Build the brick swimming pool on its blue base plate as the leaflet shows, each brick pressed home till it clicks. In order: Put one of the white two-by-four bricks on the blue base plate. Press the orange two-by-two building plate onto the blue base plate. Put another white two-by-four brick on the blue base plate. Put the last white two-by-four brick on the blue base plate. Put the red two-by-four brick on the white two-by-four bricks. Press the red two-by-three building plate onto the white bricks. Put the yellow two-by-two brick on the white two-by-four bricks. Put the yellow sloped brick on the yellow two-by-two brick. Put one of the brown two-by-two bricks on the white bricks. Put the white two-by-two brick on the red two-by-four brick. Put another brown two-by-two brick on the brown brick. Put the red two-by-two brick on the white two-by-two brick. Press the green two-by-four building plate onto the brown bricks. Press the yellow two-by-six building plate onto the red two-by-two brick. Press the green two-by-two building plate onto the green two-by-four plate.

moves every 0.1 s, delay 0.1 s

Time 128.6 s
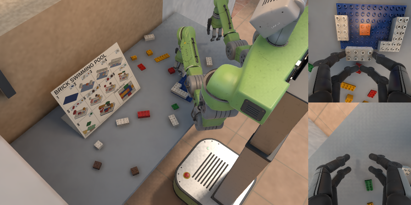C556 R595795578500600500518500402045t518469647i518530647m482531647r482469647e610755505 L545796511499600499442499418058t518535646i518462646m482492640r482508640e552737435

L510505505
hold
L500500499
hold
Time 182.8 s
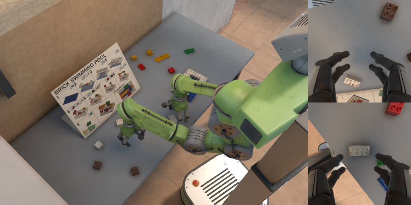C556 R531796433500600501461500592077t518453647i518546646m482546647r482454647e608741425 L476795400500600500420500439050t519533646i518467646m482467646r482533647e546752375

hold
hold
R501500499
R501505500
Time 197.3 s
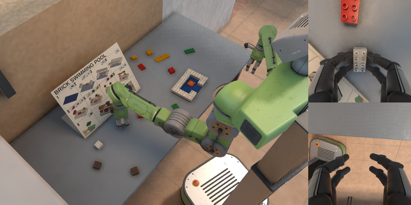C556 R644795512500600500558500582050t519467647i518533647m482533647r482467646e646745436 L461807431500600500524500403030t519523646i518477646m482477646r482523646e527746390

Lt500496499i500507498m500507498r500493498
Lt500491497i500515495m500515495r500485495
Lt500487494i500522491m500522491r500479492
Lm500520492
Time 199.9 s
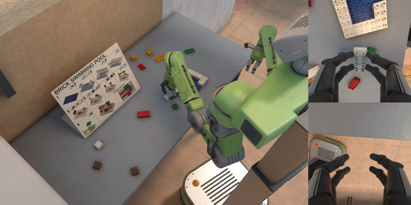C556 R644795512500600500558500582050t519467647i518533647m482533647r482467646e646746436 L530793467499600499566500425026t519522646i518480646m482480646r482522646e555745396

L552504527501489499500
L551506526500489499500
L545507523501491499500
L537507519501493499500
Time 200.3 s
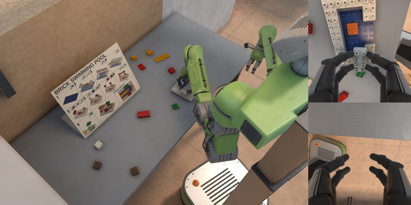C556 R644795512500600500558500582050t519467647i518533647m482533647r482467646e646746436 L552796479499600499577500437026t519522646i518480646m482480646r482522646e560743404

L527505513501495499500
L517503508501497499500
L508502503
L502500500501499500500
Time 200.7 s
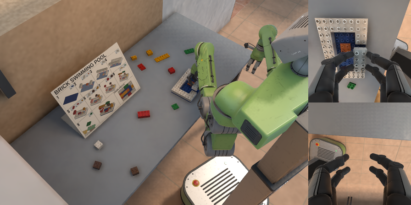C556 R644795512500600500558500582050t519467647i518533647m482533647r482467646e646746436 L563798484500600499581500442026t519522646i518480646m482480646r482522646e563743408

hold
hold
hold
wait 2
L499500498
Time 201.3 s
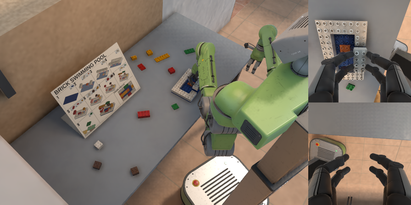C556 R644795512500600500558500582050t519467647i518533647m482533647r482467646e646746436 L563798485500600500582500442026t519522646i518480646m482480646r482522646e563743408

hold
hold
hold
L500501499t500479491i500530486m500530486r500471488
L500503499t500472486i500539477m500539477r500461479
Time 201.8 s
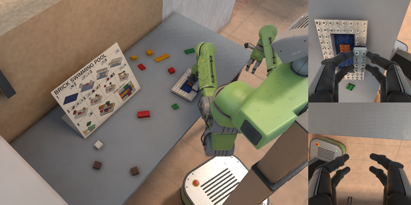C556 R644795512500600500558500582050t519467647i518533647m482533647r482467646e646746436 L563798484500600500582500442026t519522646i518480646m482480646r482522646e563743407

L500503499t500471486i500540477m500539477
L500503499i500539477
L500503499t499472486m500538478
L500504499i500539478
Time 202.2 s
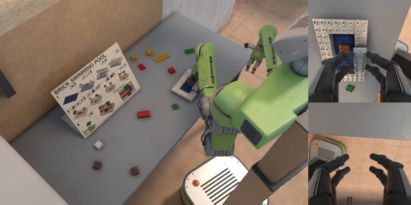C556 R644795512500600500558500582050t519467647i518533647m482533647r482467646e646746436 L563800484500600500582500442025t519521645i518480645m482480645r482521645e563744407

L500504498
L500503498
hold
L500500499
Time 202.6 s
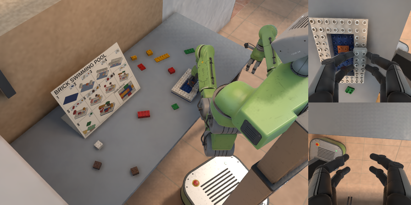C556 R644795512500600500558500582050t519467647i518533647m482533647r482467646e646746436 L563802484500600500582500442025t518521645i518480645m482480645r482521645e563745407

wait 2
L500502499
L500504499500499500500
L500505499
L500505499
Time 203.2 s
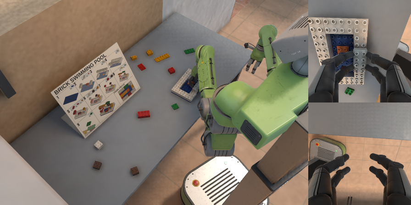C556 R644795512500600500558500582050t519467647i518533647m482533647r482467646e646746436 L563803484500600500582500443025t518521645i518480645m482480645r482521645e563745407

hold
hold
hold
L499501498
L499502498
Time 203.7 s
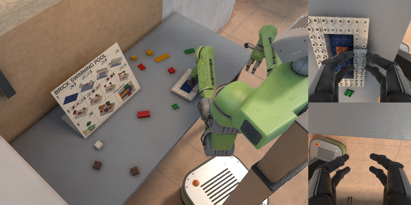C556 R644795512500600500558500582050t519467647i518533647m482533647r482467646e646746436 L563804484500600500582500443025t518521645i518480645m482480645r482521645e563746407

L499502498
L500503499
L500506498
L500510498
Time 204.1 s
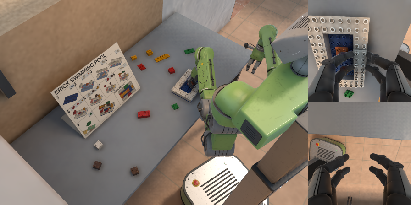C556 R644795512500600500558500582050t519467647i518533647m482533647r482467646e646745436 L563805484500600500582500443025t518521645i518480645m482480645r482521645e563746407

L500514498
L499516497m500539478r500460478
hold
Lt500471485i500541476m500541476r500459476
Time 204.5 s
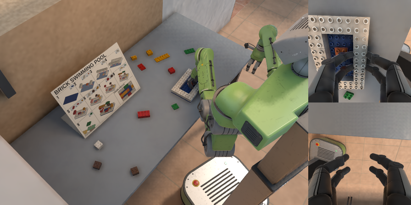C556 R644795512500600500558500582050t519467647i518533647m482533647r482467646e646746436 L563806484500600501582501443024t518521645i518480645m482480645r482521645e563747407

hold
Lt500470485i500542475r500458476
Lm500542475
Li500543474m500543474r500457475
L500512498
L500506498
L500499498t500476489i500534482m500534482r500466483
L500498499t500492497i500513496m500513496r500487496
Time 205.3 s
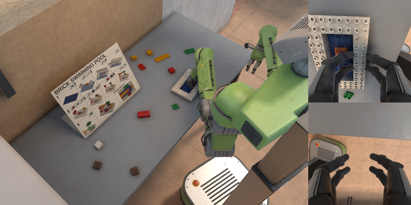C556 R644795512500600500558500582050t519467647i518533647m482533647r482467646e646746436 L563806484500600500582500443025t518521645i518480645m482480645r482521645e563746407

Lt500501500i500500501m500500501r500499500
L500499498t500501500i500499500m500499500r500501500
Lt500501500i500499500m500499500r500501500
Lt500501499i500499499m500499499r500501499
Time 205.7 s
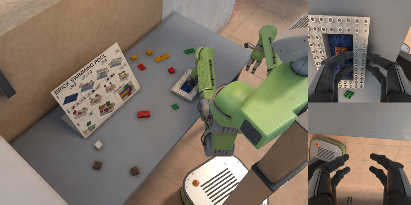C556 R644795512500600500558500582050t519467647i518533647m482533647r482467646e646745436 L563806484500600500582500443030t518523645i518478646m482477646r482523646e563746407

hold
Lt500501500
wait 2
L500493499t500499500
L500486499
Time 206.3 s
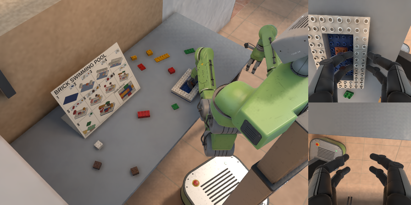C556 R644795512500600500558500582050t519467647i518533647m482533647r482467646e646745436 L563805484500600500582500443031t518525645i518477645m482477645r482524645e563746407

L500481499i500499500m500499500
L497480497500501500500t500504501i500494501m500495501r500504501
L481481488500506500500t500505501i500493501m500494501r500506501
L463484478500511499500t500505501m500494501
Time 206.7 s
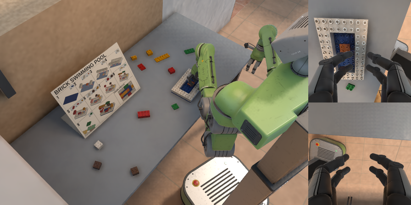C556 R644795512500600500558500582050t519467647i518533647m482533647r482467646e646745436 L560797482500600500580500440038t518527646i518473646m482473646r482526645e562743405

Re500499501 L454488473500514499500t500503501r500504501e486505482
L451491472499516500500
L450494471499516501500
L450496471499516501500t500501500
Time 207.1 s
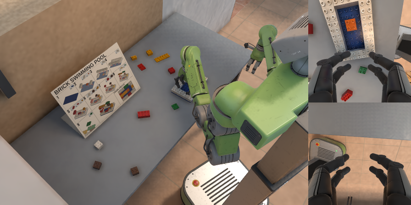C556 R644795512500600500558500582050t519467647i518533647m482533647r482467646e646745436 L539792470500600500564500423043t518530647i518470646m482470646r482530646e556744397

L450498471499516500500
L450499471500516500500
Re500499500 L450500470500516501500e488509492
L450501470499516501500e487509495
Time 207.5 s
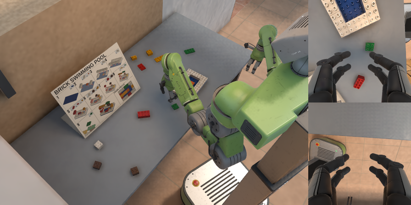C556 R644795512500600500558500582050t519467647i518533647m482533647r482467646e646745436 L517792458501600501544500410044t518531647i518470646m482470646r482530646e551747391

Re500500501 L450503471499516501500e485509497
L452505473500515501500e484509498
Re500501501 L458507476500513501500e485509499
L465508479500511501500
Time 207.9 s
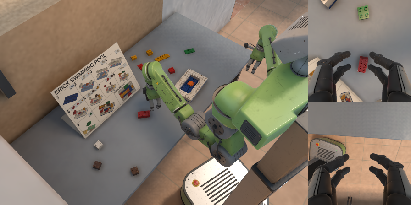C556 R644795512500600500558500582050t519467647i518533647m482533647r482467646e646746436 L496794447501600500522500403044t518531647i518470646m482470646r482530646e544751390

L475506485500508501500
L484505490500505501500
L492503494
L498500498
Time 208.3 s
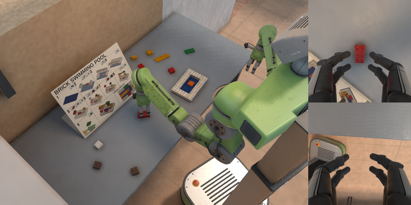C556 R644795512500600500558500582050t519467647i518533647m482533647r482467646e646745436 L488796442500600500514500401044t518531647i518470646m482470646r482530646e541753390

hold
hold
hold
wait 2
L502500500
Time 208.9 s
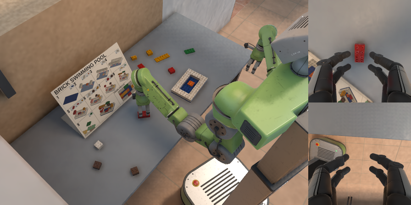C556 R644795512500600500558500582050t519467647i518533647m482533647r482467646e646745436 L488796442500600500514500401044t518531647i518470646m482470646r482530646e541753390

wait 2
L500499499
hold
L500504499
L501514499
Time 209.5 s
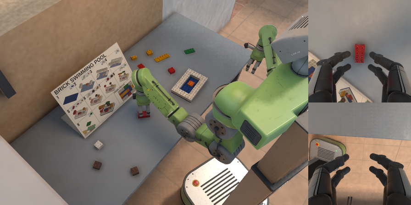C556 R644795512500600500558500582050t519467647i518533647m482533647r482467646e646745436 L488797442500600500514500401044t518531647i518470646m482470646r482530646e542753390

L501520500
L501521500
L500517499
L500511499
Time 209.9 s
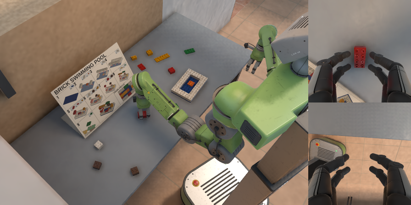C556 R644795512500600500558500582050t519467647i518533647m482533647r482467646e646745436 L489805442500600500514500401044t518531647i518470646m482470646r482530646e542757389

L500505499
hold
hold
Lt500497500i500502500m500502500r500498500
Lt500492500i500508500m500508500r500492500
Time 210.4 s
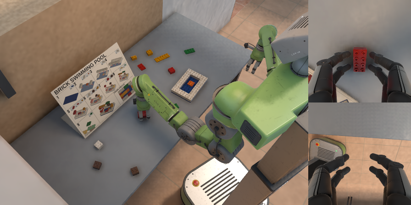C556 R644795512500600500558500582050t519467647i518533647m482533647r482467646e646745436 L488807442500600500514500401044t518531647i518470646m482470646r482530646e542758389

Lt500497500i500501500m500502500r500498500
Lt500495499i500507499m500507499r500492499
Lt500498500i500501500m500501500r500499500
Lt500496500i500504500m500504500r500496500
Lt500496501i500503501m500503501r500497501
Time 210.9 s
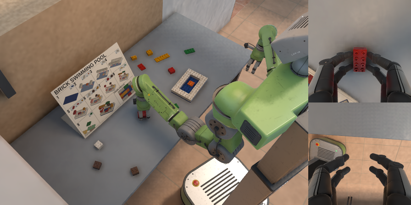C556 R644795512500600500558500582050t519467647i518533647m482533647r482467646e646745436 L488807442500600500514500401030t518523646i518477646m482477646r482523646e542758389

Lt500496500m500504500r500496500
Lt500498499i500502499m500503499r500497499
Lt500492497i500511496m500511496r500489496
Lt500487495i500519493m500519493r500482493
Lt500485494i500521492m500521492r500480492
Lt500486495
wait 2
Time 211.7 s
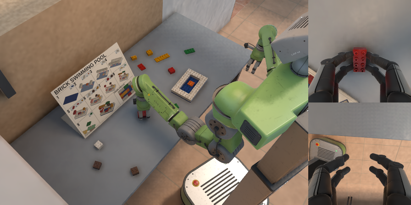C556 R644795512500600500558500582050t519467647i518533647m482533647r482467646e646745436 L488807442500600500514500401026t518521646i518479646m482479646r482521646e542758389

L501494499
L501487499
L500481500
L504478501499502500500
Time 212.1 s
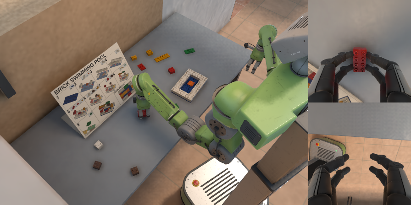C556 R644795512500600500558500582050t519467647i518533647m482533647r482467646e646745436 L488803442500600500514501401026t518521646i518479646m482479646r482521646e542756389

L519478511499508500500
L537481521500515500500
L546486527500518500500e514496506
L550491529500520499500e513498508
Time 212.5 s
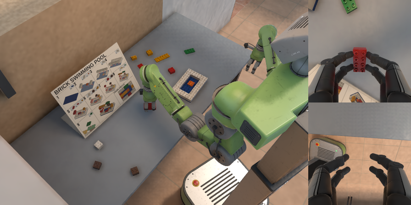C556 R644795512500600500558500582050t519467647i518533647m482533647r482467646e646746436 L502794450499600500495500400026t518521646i518479646m482479646r482521646e547752391

L551495530500521499500e512498509
L551498531500520499500e512499511
Re500500501 L551502530500520499500e511501514
Re500499501 L549504529500520499500e511503515
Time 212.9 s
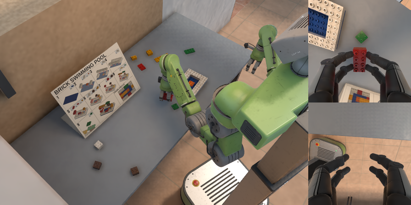C556 R644795512500600500558500582050t519467647i518533647m482533647r482467646e646746436 L524794464499600499464499407026t518521646i518479646m482479646r482521646e552752395

L543507525501518499500
L535509520501515499500
L525509514501510499500
L516506509500506499500
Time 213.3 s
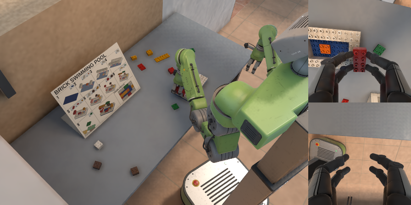C556 R644795512500600500558500582050t519467647i518533647m482533647r482467646e646745436 L540797473499600499445499417026t518521646i518479646m482479646r482521646e556754400

L508503504
L502501500501501500500
hold
hold
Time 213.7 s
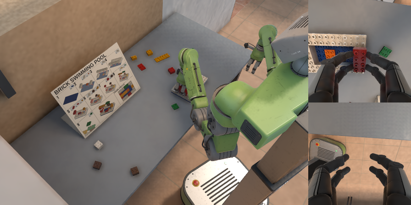C556 R644795512500600500558500582050t519467647i518533647m482533647r482467646e646745436 L542798474500600500442500418026t518521646i518479646m482479646r482521646e557754401

hold
hold
L499502500t500479491i500529487m500529487r500471487
L499504500t500476489i500534483m500534483r500466484
L499503499500501500500t500475489i500535483
